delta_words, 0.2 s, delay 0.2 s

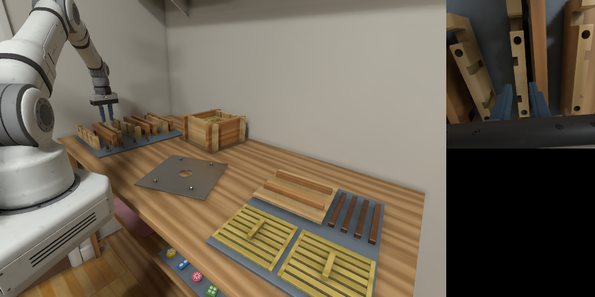R -552 307 1055, -1 100 0, -70 0 -72, 24. Base. Camera 413, 1 39 92, 100 -2 0

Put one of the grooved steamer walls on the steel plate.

R right 1 down 33 near 2 B500500500
